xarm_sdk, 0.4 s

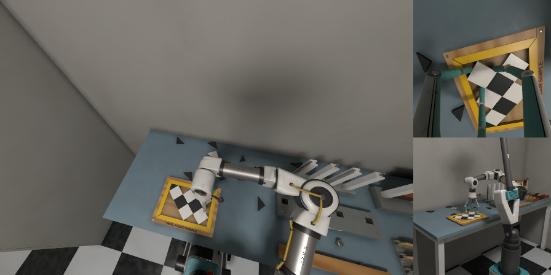R 438 64 25, 0 0 -100, -72 70 0, 58, tips 0 -33 199, 32 18 199, -32 18 199. Base. Camera 279 13 861, 54 13 -83, 23 -97 0
arm.set_servo_cartesian([437.6, 64.5, 25.2, -179.9, 0.1, -134.2])
arm.set_gripper_position(284)
arm.move_thumb(0.0, -33.4, 198.9)
arm.move_index(31.6, 18.1, 199.2)
arm.move_middle(-32.2, 18.0, 199.2)
base.move(0.0, 0.0, 0.0)

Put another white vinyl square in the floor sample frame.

arm.set_servo_cartesian([437.3, 64.3, 19.4, -179.9, 0.1, -134.2])
arm.set_gripper_position(212)
arm.move_thumb(0.0, -29.9, 198.0)
arm.move_index(23.7, 16.1, 198.2)
arm.move_middle(-24.1, 16.2, 198.2)
base.move(0.0, -0.2, 0.0)
